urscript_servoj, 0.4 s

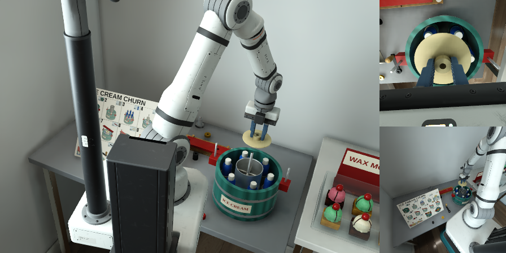R joints 39 23 124 0 33 -27, 389 -268 1013, 0 0 -100, -22 -98 0, 28. Torso joints 599. Base. Camera -750 -182 1852, 80 11 -59, 18 -98 6
servoj([0.6837, 0.3929, 2.1658, 0.0010, 0.5790, -0.4637])
rq_move(189)
set_torso([0.599])
set_base([0.000, 0.000, 0.0000])

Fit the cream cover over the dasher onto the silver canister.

servoj([0.6971, 0.3841, 2.1942, 0.0024, 0.5587, -0.4778])
rq_move(204)
